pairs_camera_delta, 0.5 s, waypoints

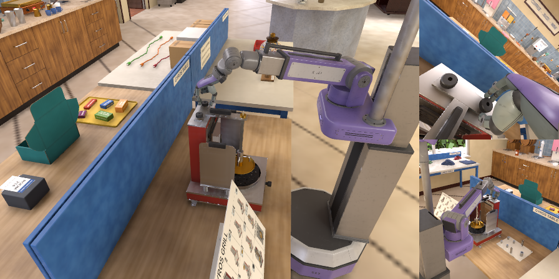R -19 -161 1248, 2 81 59, -96 -16 25, 33, tips 14 23 122, 24 70 123, 6 71 123, -8 29 71, -17 30 61. Base. Camera 1021, -1 -81 -59

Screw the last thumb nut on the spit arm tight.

position x=-1 y=-1 z=+0 rotation rx=-1.3 ry=-50.7 rz=-36.6 grip=+1 thumb thumb_x=+0 thumb_y=+1 thumb_z=+0 index index_x=+0 index_y=-1 index_z=+0 middle middle_x=+1 middle_y=+0 middle_z=+0 ring ring_x=+0 ring_y=+2 ring_z=+7 little little_x=-1 little_y=+2 little_z=+9 | base forward=+0 left=+0 turn_left=+0.0
